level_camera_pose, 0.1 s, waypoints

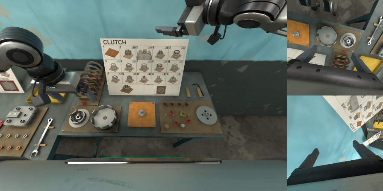R 80 131 392, -62 29 73, -49 58 -65, 110. L -250 337 200, 0 100 0, -100 0 1, 110. Base. Head 0 57. Camera 527, 0 84 54, 100 0 0
R520533348438529573451558435110 L438584300500600500400500501110 B500500500 E500500

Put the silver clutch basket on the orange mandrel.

R530550345455555570430528434110 L438585300 E500499
